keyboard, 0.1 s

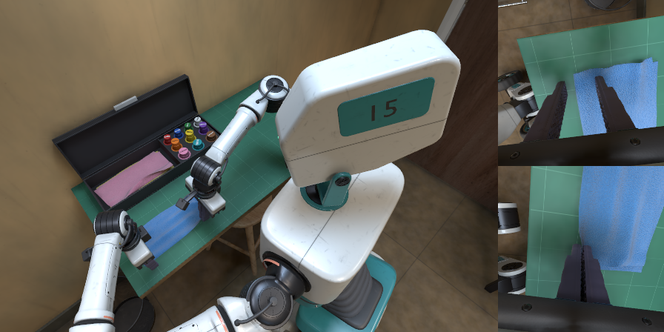R -158 852 461, -15 99 5, -66 -14 74, 2. L -309 852 321, 1 100 8, -67 -5 74, 42. Base. Camera 1646, -1 79 61, 100 2 0

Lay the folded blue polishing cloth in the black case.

L> x8
